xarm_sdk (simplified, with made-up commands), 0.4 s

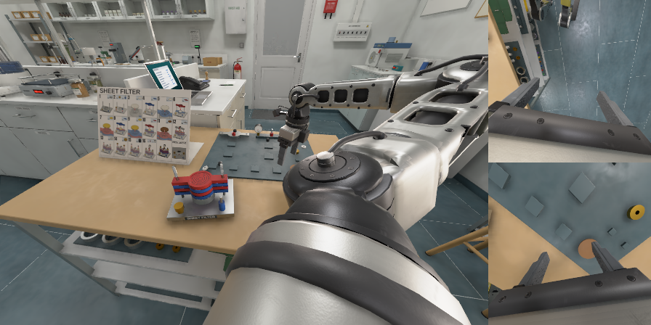R 171 -578 887, 6 -1 -100, -23 -97 0, 81. L 406 224 1172, 0 0 -100, 0 100 0, 110. Base. Head -62 36. Camera 81 -77 1211, 38 -71 -59, -88 -47 0
right.set_servo_cartesian([170.8, -578.3, 887.2, -179.8, -3.2, -13.5])
right.set_gripper_position(629)
left.set_servo_cartesian([406.2, 223.9, 1171.6, -179.9, 0.0, -179.9])
left.set_gripper_position(850)
base.move(0.0, 0.0, 0.0)
head.move(-62.0, 36.1)

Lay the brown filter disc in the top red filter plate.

right.set_servo_cartesian([134.0, -608.8, 871.7, -179.8, -0.7, -13.2])
left.set_servo_cartesian([406.2, 223.9, 1171.4, -179.9, -0.1, -179.9])
